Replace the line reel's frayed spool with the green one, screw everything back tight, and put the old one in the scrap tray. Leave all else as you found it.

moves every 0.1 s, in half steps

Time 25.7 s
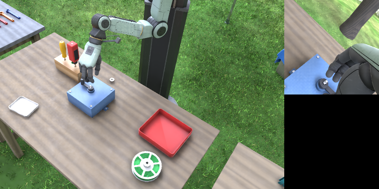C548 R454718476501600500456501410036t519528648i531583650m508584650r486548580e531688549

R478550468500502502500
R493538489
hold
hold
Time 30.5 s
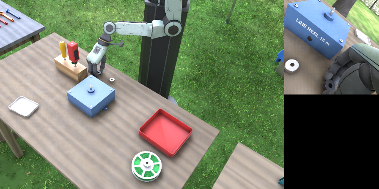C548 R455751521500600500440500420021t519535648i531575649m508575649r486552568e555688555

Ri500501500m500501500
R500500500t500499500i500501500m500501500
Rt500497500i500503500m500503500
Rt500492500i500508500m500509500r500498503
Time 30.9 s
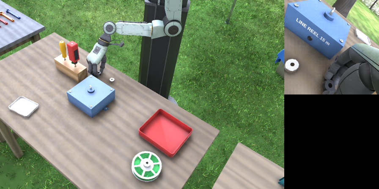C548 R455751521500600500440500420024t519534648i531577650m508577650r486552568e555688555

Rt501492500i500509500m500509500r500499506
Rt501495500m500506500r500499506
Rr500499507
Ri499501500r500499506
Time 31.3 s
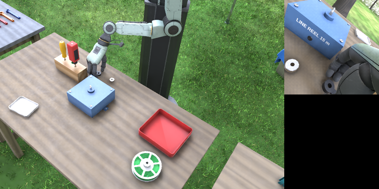C548 R455751521500600500440500420040t519527648i531585650m508586650r486550574e555688555

R500494500t500498500i499502500m500502500r500498505
R500456500t500495500i500505500m500505500
R500416502500502500500t500492500i500508500m500508500
R497408518498506502500t500490500i500510500m500510500
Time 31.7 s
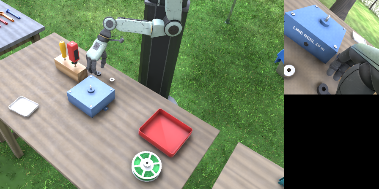C548 R455742521500600500439499421049t519523648i531590650m508590650r486548579e555687555

R493420538496512504500t500489500i500511500m500511500
R490440553494522506500t500488500i500511500m500511500
R490460561491530509500t500488500i500511500m500511500
R489472565489532511500t500488500i500511500m500511500
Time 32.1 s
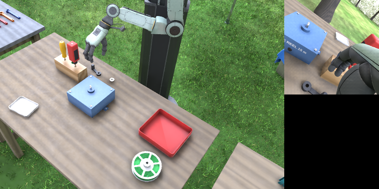C548 R453728532494600495428492431076t519509648i531604650m508604650r486548579e559687552

R488478563489532511500t500488500i500511500m500511500
R481488547493526510500t500488500i500511500m500511500
R478498527498516506500t500489500i500507501m500511500
R483502511500508502500t501490499i500510499m500511500
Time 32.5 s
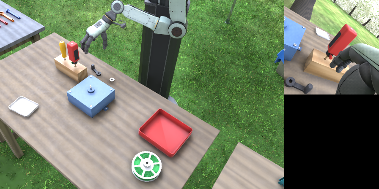C548 R449725541486599490417483446105t519494648i531618650m508618650r486548579e562686549

Rt501493499i500507499m500508500
R500500500i500506499
hold
hold
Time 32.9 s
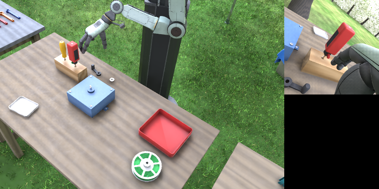C548 R448725542486599491417483447115t520487647i531626649m508625650r486548579e561686549

hold
hold
R487514485
R478526470
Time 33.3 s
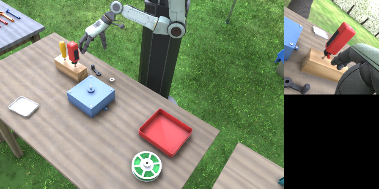C548 R447726541486599491417483447115t520487647i531626649m508625650r486548579e561686550

R478522472
R483512481
R489506485
R493504487
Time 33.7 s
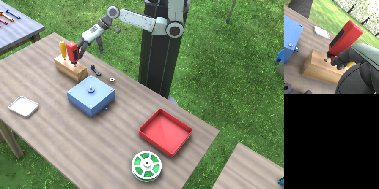C548 R443729536486599491417483447115t520487647i531624650m508625650r486548579e559687552

R493504487
R491504487
R493504491i501504499
Ri500501500
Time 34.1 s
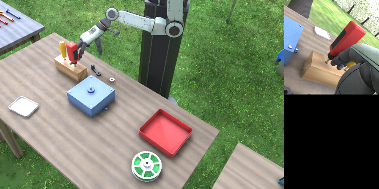C548 R442730533486599491417483447115t520487647i531624650m508625650r486548579e557687552

hold
Ri500503499
hold
hold
Ri501503499
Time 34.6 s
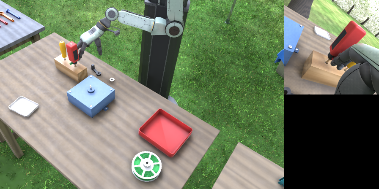C548 R442730533486599491417483447115t520487647i530624650m508625650r486548579e557687552

Ri501504499
R504496506
R513492517
R528482534t500508502i500497501m500497500
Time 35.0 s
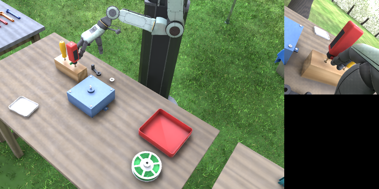C548 R443729536485598491417483447115t520487647i531625649m508625650r486548579e558687552

R544468555t500512501i500492501m500493500
R552456566t499514501i500489501m500490500
R553450568t499511500i500490500m500489500
R537442549502496496500t499510500i500495498m500489500
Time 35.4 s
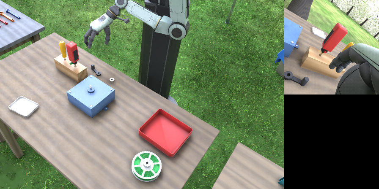C548 R454719550485598490417482447091t519503649i531612651m508614650r486548579e563686545

R509428517504490494500t500510500i500496499m500489500
R479422485505486492500t500511500i500494499m500489500
R457430459505484492500t500511500i500491500m500489500
R446438444505484492500t500503500i500489500m500490500
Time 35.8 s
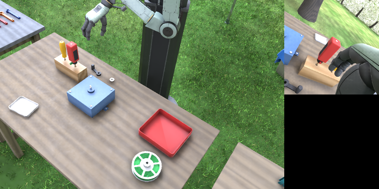C548 R449703545490599493423488438068t519515649i531604650m508600650r486548579e552688550

R444438438505484492500t500502500i500489500m500495500
R444438438504486494500t500502500i500495500m500496500
R444438438504486494500i500496500
R444440438504484494500i500499500m500497500
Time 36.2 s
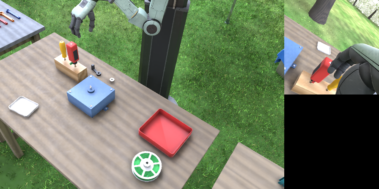C548 R437690531496600497430495429059t519517649i531596650m508595650r486548579e528688555

R446440438502484494500t500499500m500499500
R446452438502484496500t500501500i500499500
R446474438504486496500m500501500
R459514453502490496500t500501500
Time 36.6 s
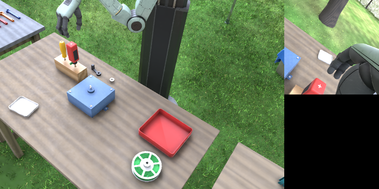C548 R426682518500600500438500422058t519518649i531595650m508594650r486548579e505683551

R480558477
R496564496
R504536504
R504510504500500502500
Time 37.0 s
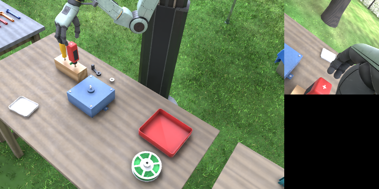C548 R424692516501600500439500421058t519518649i531595650m508595650r486548579e508684551

hold
hold
hold
hold
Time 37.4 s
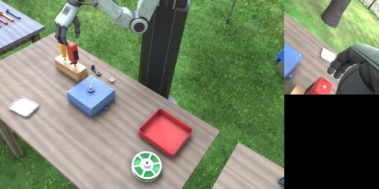C548 R424692516500600500439500421058t519518649i531595650m508595650r486548579e509684551

hold
hold
hold
R500526500
R500552498
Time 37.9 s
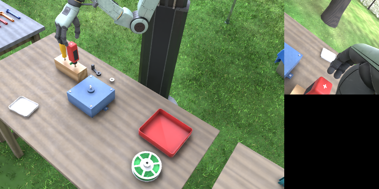C548 R424694517500600500439500421058t519518649i531595650m508595650r486548579e510684551

R500560496
R500558496500502500500
R500560498
R500556498t500502500i500498500m500498500
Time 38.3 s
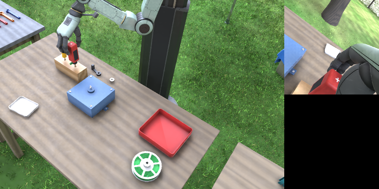C548 R424708516501600500438501421058t519518649i531594650m508595650r486548579e516686551

R498534498t500505500i500495500m500495500
R500514498t500508500i500491500m500491500
R502506500t500511500i500489500m500489500
R500504500t500511500i500489500m500489500
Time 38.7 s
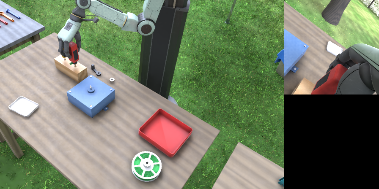C548 R424713516501600500438500421042t519525649i531586650m508586650r486548579e518686551

R500504500t500509500i500495500m500495500
R500504500t501508498i499496499m500497498
Rt503527492i498488496m499489495r500500497
Rt505542484i497479493m499480492r500500496
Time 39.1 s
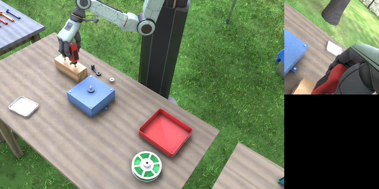C548 R424713516500600500438500421037t520528649i530584650m508584650r486548579e518686551

R500504500t505546481i498476492m499478491
Rt505546481i498474492m499476491r500500497
Rr500500497
Rr500500497
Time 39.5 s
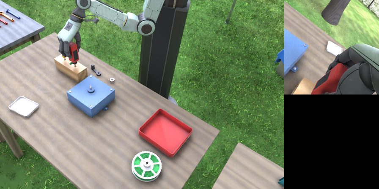C548 R424713516500600500438500421035t520529649i531583650m508583650r486548574e518686551

Rr500501497
Rt504543482i497475492m499478491r500501497
Rt504541484i497477493m499479492r500501497
Rt503538486i497478494m499480493r500501497
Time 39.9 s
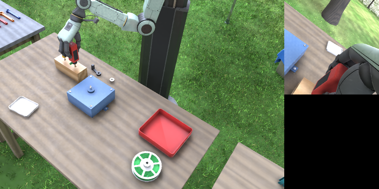C548 R424713516500600500438500421035t520529648i531583650m508583650r486549570e518686551

Ri497479494m499481493
Rr500501498
hold
R500504500500500500500
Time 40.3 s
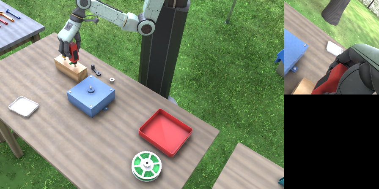C548 R424713516500600500438500421036t520529648i530584650m507583650r486551568e518686551

hold
hold
hold
hold
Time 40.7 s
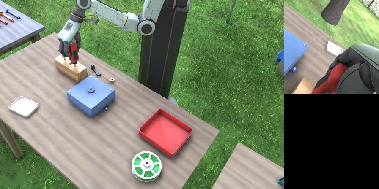C548 R424713516500600500438500421036t520529648i530584650m507583650r486551568e518686551

hold
hold
hold
R502492500
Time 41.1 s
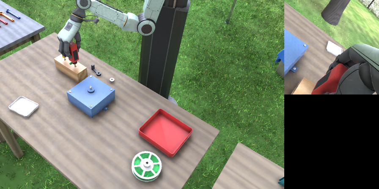C548 R424713516500600500438500421036t520529648i530584650m507583650r486551568e518686551

R502478500
R498460500
R500446500
R500440500
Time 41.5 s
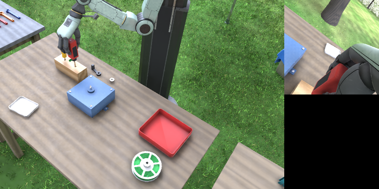C548 R424706516500600500438500421036t520529648i530584650m507583650r486551568e516686551

R500442500
R500448500t502538487r500501500
R504454496
R532466476500496500500
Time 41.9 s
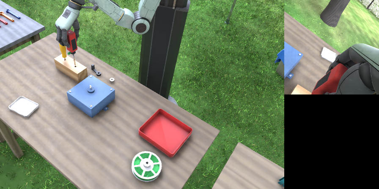C548 R424695515500600500438500421036t519529648i530583650m507583650r486551568e510684550

R561480454500492500500
R576488443500490500500
R578492439500490500500t504537487m500481493
R574500443498490500500
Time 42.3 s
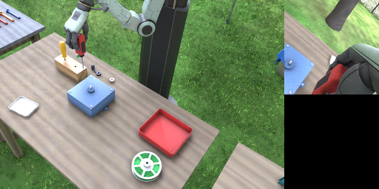C548 R440692504499600500444500417036t518528649i530583650m508583650r486552568e519686548

R561506452498492498500
R536504472
R513500491500498500500
hold
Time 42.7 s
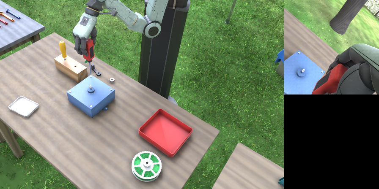C548 R449693497500600500447500415036t518528648i530583650m508583650r486552568e525687548

R498498502
R498498502498500498500
hold
R500502500
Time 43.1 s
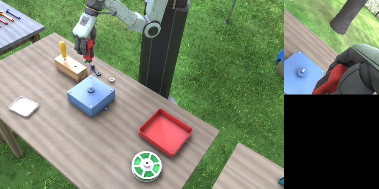C548 R448693498501600499447500415036t518528648i530583650m508583650r486552568e524687548

R500510498498500500500
R500516498
R500514498498500500500
R500516500
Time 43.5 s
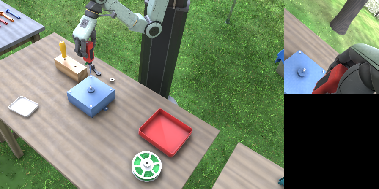C548 R448696497501600498447499415036t518528648i530583650m508583650r486552568e526688549

R500522500
R502522500
R502522500t505539486m499480492
Rt506542484i498477493m499479492
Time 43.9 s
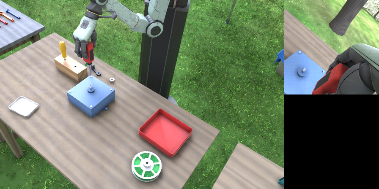C548 R448697497500600497447498415036t518529648i530583650m508583650r486552568e527688550

R500520500t506544482i498476492m499478491
Rt506545482m499477491
hold
hold
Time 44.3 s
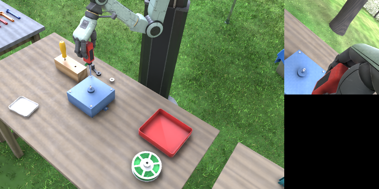C548 R448697497500600498447498415035t519529648i531582650m509583649r486552568e527688549

R502520500
hold
R500520500
hold
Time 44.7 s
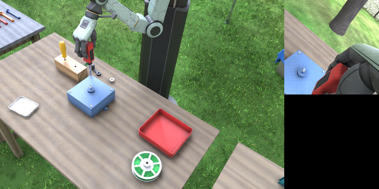C548 R448697497500600498447498415035t519529648i531582650m509583649r486552568e527688549

R502518500
hold
hold
hold
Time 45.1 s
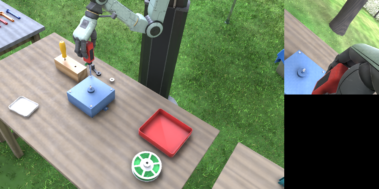C548 R448696497500600498447498415035t519529648i531582650m509583649r486552568e527688549

R500518500
Rt506544483i497477493m498478492
hold
hold
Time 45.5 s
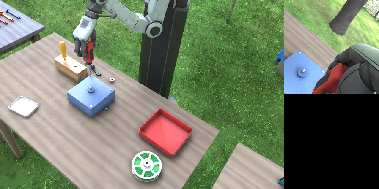C548 R448696497500600498447498415035t519529648i531582650m508583649r486552568e527688549

R502518500
hold
hold
R500518500
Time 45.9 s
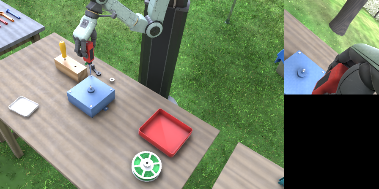C548 R448696497500600498447498415035t519529648i531582650m508583649r486552568e527688549

hold
hold
hold
R502516502
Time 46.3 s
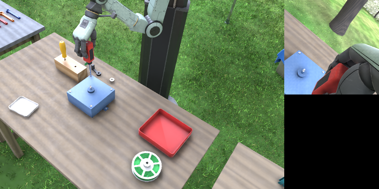C548 R448696497500600498447498415035t519529648i531582650m508583649r486552568e526688549

hold
R500516500
Rt505543484m499479492
hold
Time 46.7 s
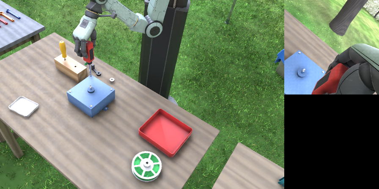C548 R448696497500600498447498415035t519529648i531582650m508583649r486552568e526688549

hold
hold
hold
hold
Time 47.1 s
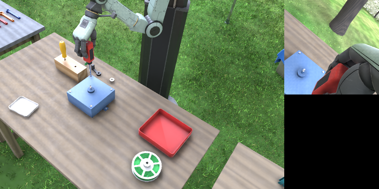C548 R448696497500600498447498415035t519529648i531582650m508583649r486552568e526688549

hold
hold
hold
hold
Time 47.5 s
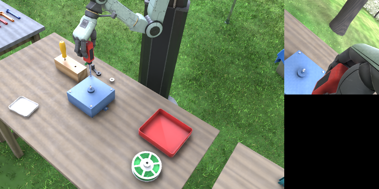C548 R448696497500600498447498415035t519529648i531582650m508583649r486552568e526688549

hold
hold
hold
hold
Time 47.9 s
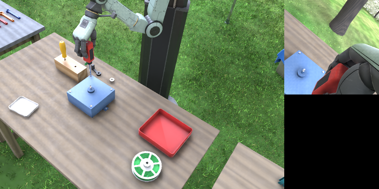C548 R448696497500600498447498415035t519529648i531582650m508583649r486552568e526688549

hold
hold
R502502500
R502488500
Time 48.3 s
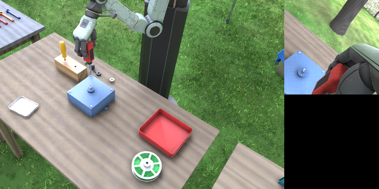C548 R448696497500600498447498415035t519528648i531582650m508583650r486552568e526688549

R500476500
R504468496t506542484i497478493
R527474480t505541485i497479494m499480492
R555486460
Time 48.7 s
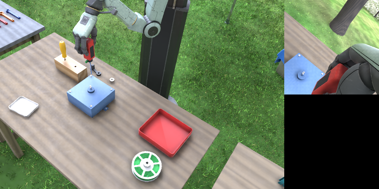C548 R450691495501600498447499415036t519528648i531583650m508583650r486552568e525688548

R568494447
R570498445t505540486
R570500447
R568500449
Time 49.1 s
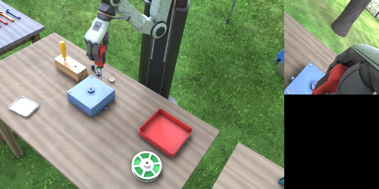C548 R466690483500600499447499415036t519528648i531583650m509583650r486552568e532688549

R563506452
R555510458t505539487i497480494m499481493
R534508476
Ri498480494
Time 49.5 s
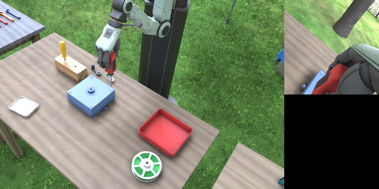C548 R477692475500600498447499415036t519528648i530583650m509583650r486552568e537689551

R500498500
hold
R500500500
R500508500t505537487i497481494
